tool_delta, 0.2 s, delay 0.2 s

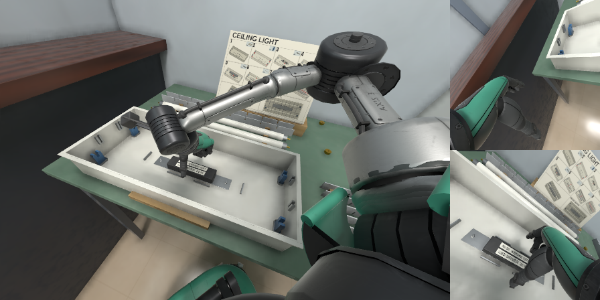R -65 357 298, -3 100 0, 32 1 95, 69, tips 15 -10 124, 17 104 125, 6 45 82, -10 40 66, -21 39 59. L -443 286 93, 0 100 0, 52 0 -85, 96, tips 15 12 123, 21 -106 124, 4 -106 125, -13 -107 122, -28 -104 102. Base. Head -32 37. Camera 427, 7 72 70, 100 -9 0

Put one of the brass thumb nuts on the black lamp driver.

R499503496500500500498t500503500i498497500m500499493r500500500l500500500 L500500500 B500500500 E501500
